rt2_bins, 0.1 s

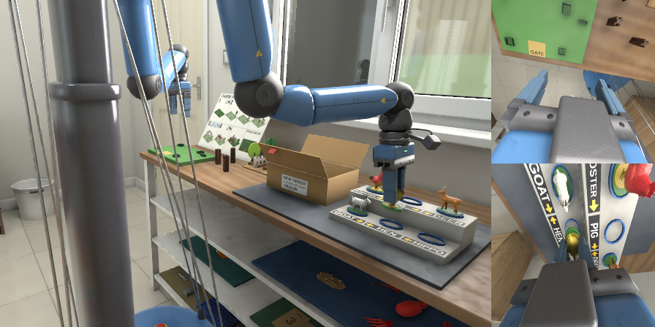R 430 -407 103, -1 -13 -99, 100 -1 0, 22. L 346 450 211, 0 0 -100, 0 -100 0, 94. Base. Camera -309 -744 372, 62 74 -26, 77 -64 3

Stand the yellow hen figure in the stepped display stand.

0 128 128 124 128 128 128 202 128 128 128 128 128 128 0 128 128 128
